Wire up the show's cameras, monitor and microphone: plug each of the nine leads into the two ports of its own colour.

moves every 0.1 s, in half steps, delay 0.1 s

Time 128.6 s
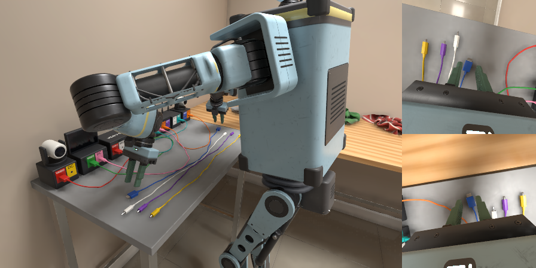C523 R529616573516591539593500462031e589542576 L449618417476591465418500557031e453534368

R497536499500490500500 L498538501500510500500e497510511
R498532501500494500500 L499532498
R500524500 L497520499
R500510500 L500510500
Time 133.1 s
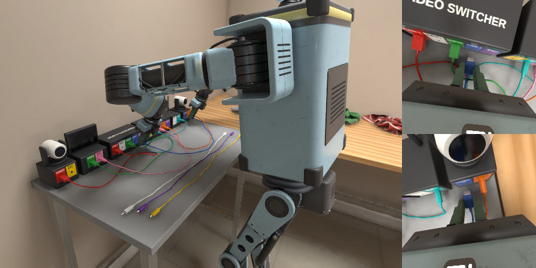C523 R489616592463590522550500587019e579535575 L438618498463591520549501587020e448535419

R495500503 L493500504500502500500
R489500506 L489502508
R487502505 L485502510498500501500
R487502505 L486502508e502494512
R486500508502500499500 L486500508
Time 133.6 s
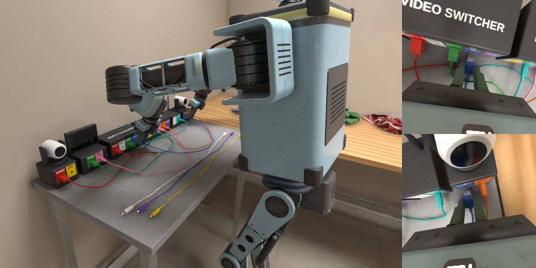C523 R487616593463590521550500587019e577536574 L436618500463591520549502587020e449535421

R484498509 L484498509
R482500508 L482500510
R479498512 L479500512
R474498514 L475500516
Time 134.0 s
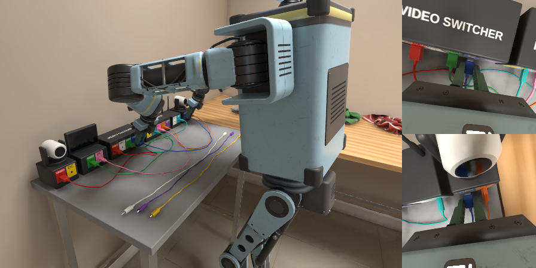C523 R484616594464591522550499587019e573537572 L433618501463591519549502587020e449535422

R470500516 L471500518
R472500515 L473500517
Re487496493
hold
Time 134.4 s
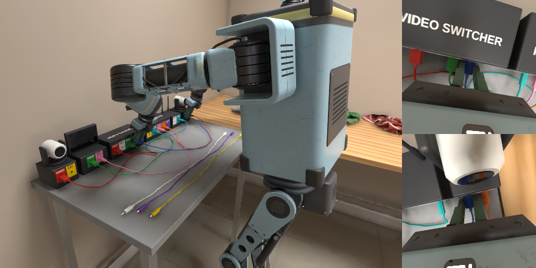C523 R483616595466592521549499587019e571537570 L432618502464591518549502587020e450535423

hold
R482500510 L485500510
R489500506 L492500507
R496500502 L497500504
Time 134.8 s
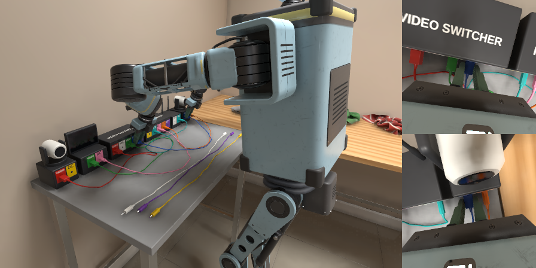C523 R483616595465591521549499587019e572536571 L432618502464591518549502587020e450535423

R502500499 L504500500
R501500497
hold
hold
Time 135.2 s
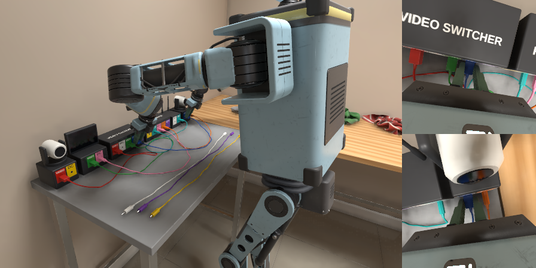C523 R483616595464591522549499587019e573536572 L432618502462591519549502587020e449535422

R501500497498500501510 L504500500500500500510
R502500499498500501507 L504500500500500500507
R503498501500500500500
hold
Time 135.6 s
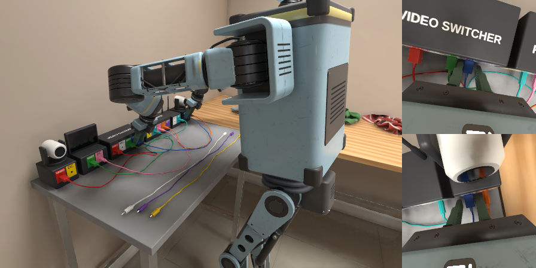C523 R484616595463591521550500587026e573536572 L432618502462590519549502587027e450535422

R502494499 L501492497
R507484496 L506482494
R516470491500508500500 L513468486502492499500e492478489
R526462486500518500500 L523458471500482500500
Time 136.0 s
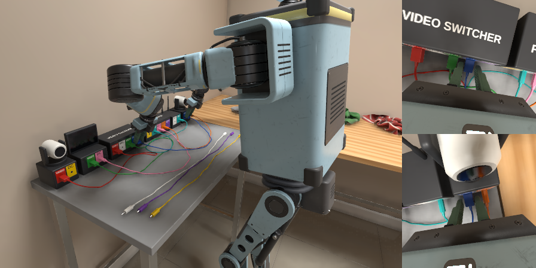C523 R484614594464591522550499587026e576534574 L433616501462591519549502587027e448533420

R534464479500526500497 L528456451500474500496
R538472477500534500500 L527466433500466500500
R540482473497538499500e519482510 L521480418500462500500
R539486472497538499500 L514492410500462500500
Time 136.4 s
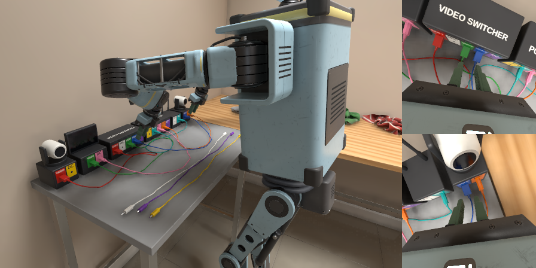C523 R492607590469590529567499574023e581530577 L439607489459590511529501596027e446530412

R541490471500538500500 L511500407500462500500
R542496468500538500500 L510504406500462500500e497498445
R542500468500538500500 L508502407500462500500
R543502470499538498500 L508500407500462500500
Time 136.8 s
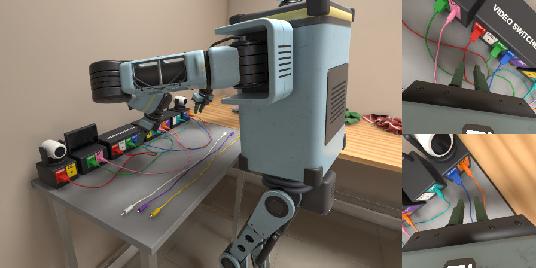C523 R501605583478590537585500552023e584530578 L441607469457590500501500600023e445529399

R542504468499538498500 L511502407499462498500
R541502466500538500500e502504499 L511504407499462498500
R541502466500538500500e500504500 L511504407500462500500
R541502466500538500500e500506500 L511502407500464500500
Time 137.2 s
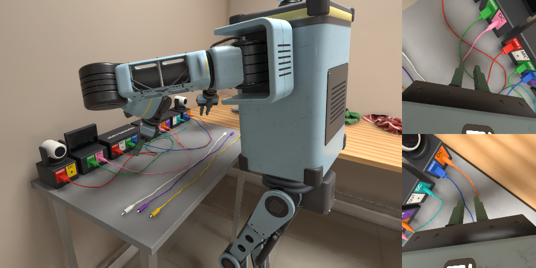C523 R510606576489590541596500526023e584531577 L443608449460591488473500596023e447530385

R542504465497538499500e501510497 L510502406498464501500
R542502465500538500500e503510496 L511502407498462501500
R543504467500538500500e501512497 L512504406500462500500
R542504465499536498500 L512504406500462500500
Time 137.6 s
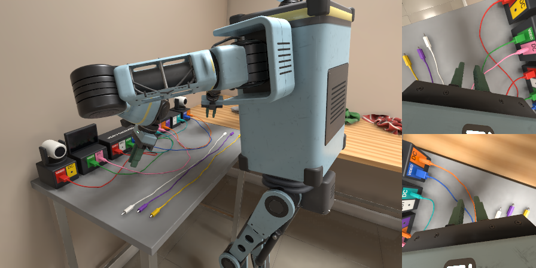C523 R519606569500590543600500499023e585533577 L446608429464590477447500585023e451529370

R542502465499538498500 L512502409500462500500
R542502463500538500500 L511504412500462500500
R543512463500538500500 L511512416500462500500
R543524463500536500500 L511522425500464500500
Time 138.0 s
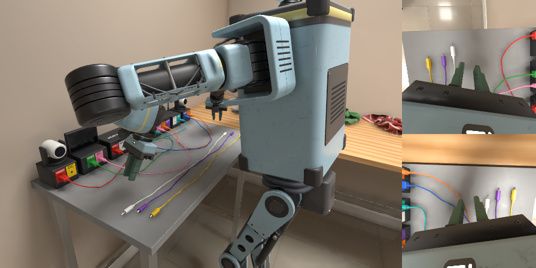C523 R528607561512591541596500471023e585538576 L448609410472591468426500567023e458527356

R537526468500532500500e503522494 L509526442500468500500
R529522477500524500500e502514495 L507522462500476500500
R516514487499514498500 L503514480500486500500
R508508493
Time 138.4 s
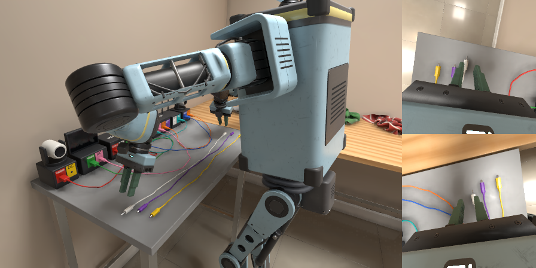C523 R535612555520591537588500452023e586541575 L450613399479591463413500550023e461526352

hold
hold
L500500500
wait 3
R500508500 L500508500
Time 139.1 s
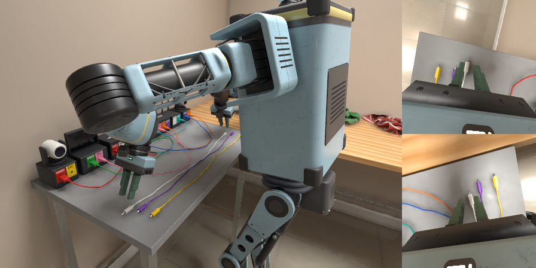C523 R536612555521591537587500451023e586541575 L450614398479591463413500549023e461526352

R500516500 L501516502
R503526501500498500500 L501526502
R503532501 L501532502
R503538501500496500500 L501536502
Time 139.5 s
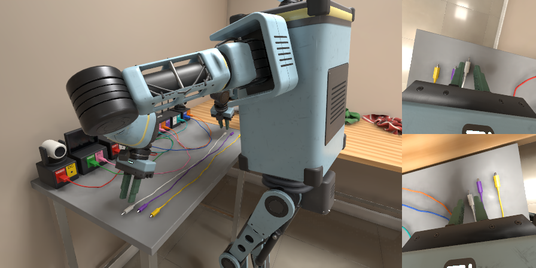C523 R536617555521591537587500451023e586544574 L450619398479591463413500549023e460528354

R501536502 L501538502e489510517
R500530500 L500532500
R500522500499498503500 L498522501
R500512500
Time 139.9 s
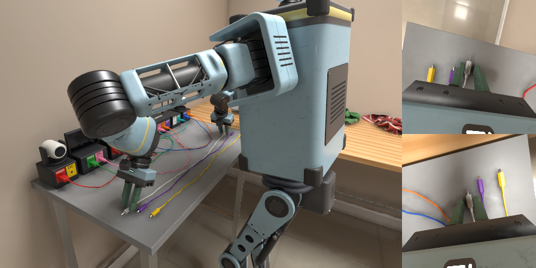C523 R536624555520591537588500453023e586547573 L450626398479591463413500549023e458530357

R501504502500500500500
R500500500
hold
R500500500500500500476 L500500500500500500477
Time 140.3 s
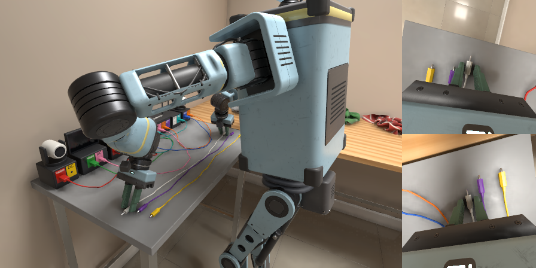C523 R536625555520591537588500453023e586547573 L450626398479591463413500549023e458531357

R500500500
hold
hold
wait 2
R500488500500498500500 L500490500500502500500
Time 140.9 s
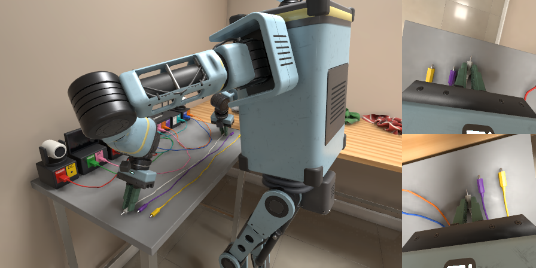C523 R536625555520591537588500453011e586547573 L450626398479591463413500549011e458531357

R496476502500494500500e499482507 L497476504500506500500
R487464505500486500500e496474509 L493460516500514500500
R478460505500476500500e493472508 L485450531499524498500
R466462509500468500500 L478446547500534500500
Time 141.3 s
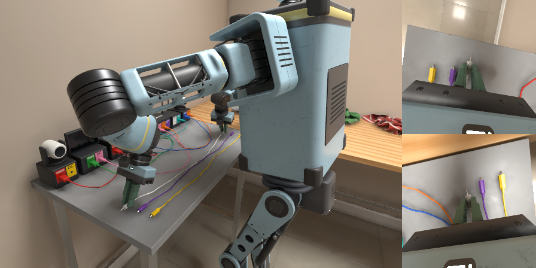C523 R534619555517591539592500460011e585543574 L449620401476591465417500555011e459528356

R459468513500462500500 L474450557500538500500
R457470512500460500500 L477464565500538500500
R457470512500462500500 L480476572500538500500
R454474512500462500500 L486488578500540500500
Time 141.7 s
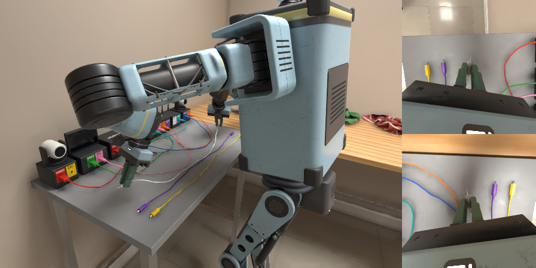C523 R526612558506591542599500487011e583538575 L444611413468591473435500576011e455527361

R451480511500462500500e488476502 L488494582500540500500e474504556
R448488510501460502500e485478501 L489498584500540500500
R448494510501462502500 L489498584500538500500
R448500508500462500500 L491498583500538500500
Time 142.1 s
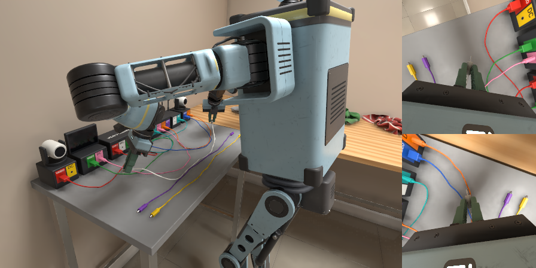C523 R515608560493591542599500516011e580534576 L442610431462591483460501592011e450529373

R445498508498462501500 L490496585501538502500
R445498508498460501500 L490498585502540499500
R446498509501460502500 L489498584502540499500e488496552
R446498509501462502500 L491498583500540500500
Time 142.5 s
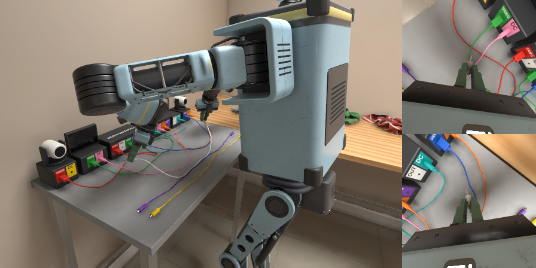C523 R504608562482591538590500543011e577532575 L440609449458591495488500599011e447529384

R447498507500462500500 L492498584501538502500
R447498507500462500500e481488494 L493500584500538500500
R445500508501460502500e480488493 L490500581500540500500
R444512510501460502500 L482512571502540499500
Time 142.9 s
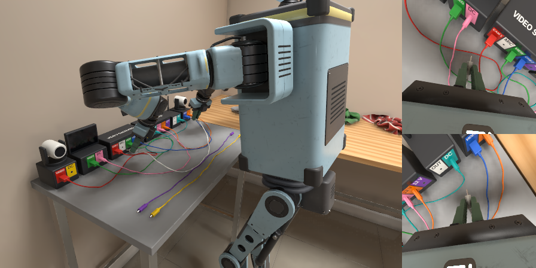C523 R492607564472591532574500567011e573530573 L438609467458591507518501598011e446529396

R446528514500462500500 L476526561502538499500
R450538514500466500500 L470538546500534500500
R453534514501470502500 L468538533501530502500e500508521
R466522512501480502500 L474526519502520499500
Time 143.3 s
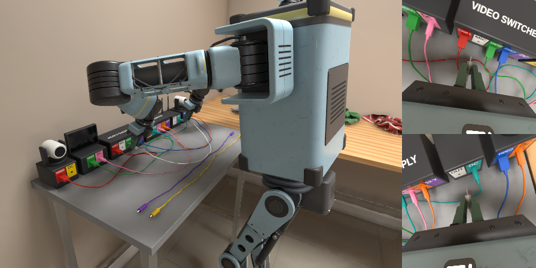C523 R481614567465591523554500584011e568534570 L432615479462591518543501590011e446531402

R482512508 L482512510500510500500
R493504504500498500500 L491502505
hold
R500500500
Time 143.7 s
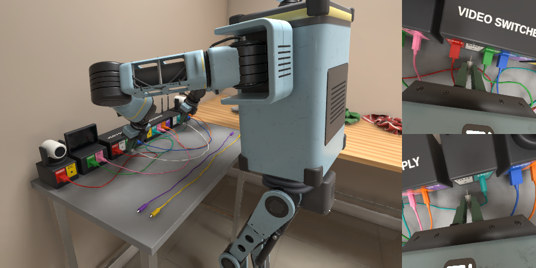C523 R477616568463591520548500588011e566535569 L429618481463591521550500587011e446531403

hold
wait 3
R495500503 L495500503
R489500506500498500500 L489502506
R488500507 L488502507
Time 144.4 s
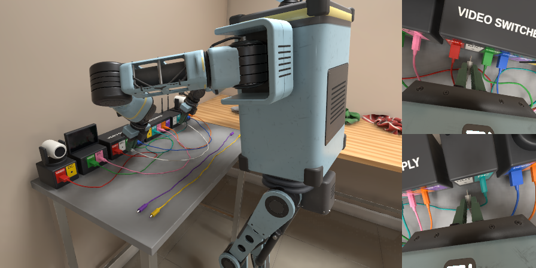C523 R476616569463591520548500588011e565535568 L428618482463591521549500587011e446531403

R488500507 L489500506
R486498508 L488500507
R486498508 L486500508
R481500511 L482500510
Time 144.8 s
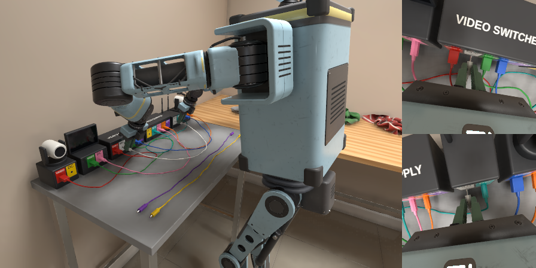C523 R473616570463591520547500588011e563536567 L426618484463591521549500587011e446532405

R475500513 L477500513
R469496515501500502500 L472500515
R467496516 L470500516
R472496515 L474500514
